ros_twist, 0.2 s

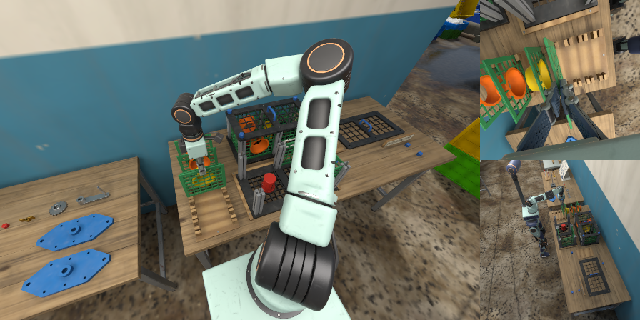R 460 97 230, 1 0 -100, -100 1 -1, 4. Base. Head -20 50. Camera -7 109 819, 60 -22 -77, -34 -94 0

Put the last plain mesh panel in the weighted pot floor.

twist: {linear: {x: -0.010, y: -0.034, z: 0.256}, angular: {x: 0.02, y: 0.02, z: -0.29}}
gripper: {position: 0.000}
cmd_vel: {linear: {x: 0.000, y: 0.000}, angular: {z: 0.00}}
head: {pan: 0.00, tilt: 0.00}
